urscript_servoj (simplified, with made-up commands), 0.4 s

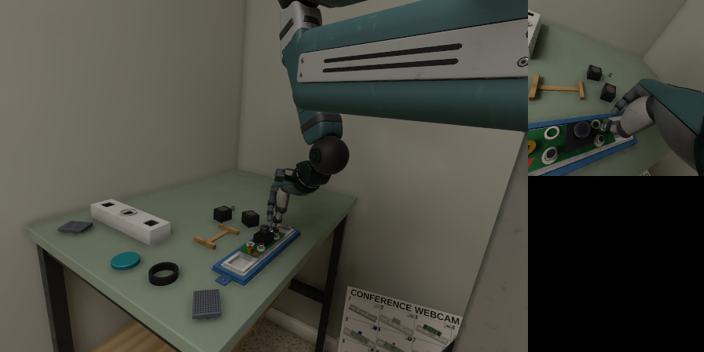R joints 3 75 136 -73 18, 383 11 853, 12 18 -98, 95 -29 6, 7, tips 15 31 124, 15 62 125, 6 44 75. Torso joints 832. Base. Camera -107 387 1133, 79 -55 -26, -55 -83 8
servoj([0.0440, 1.3034, 2.3788, -1.2724, 0.3179])
rq_move(236)
set_thumb([0.015, 0.031, 0.124])
set_index([0.015, 0.062, 0.125])
set_middle([0.006, 0.044, 0.075])
set_torso([0.832])
set_base([0.000, 0.000, 0.0000])

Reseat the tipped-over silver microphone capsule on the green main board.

servoj([0.0390, 1.3199, 2.3625, -1.2741, 0.3269])
rq_move(234)
set_index([0.015, 0.063, 0.125])
set_middle([0.006, 0.044, 0.074])
set_base([0.000, 0.000, 0.0003])
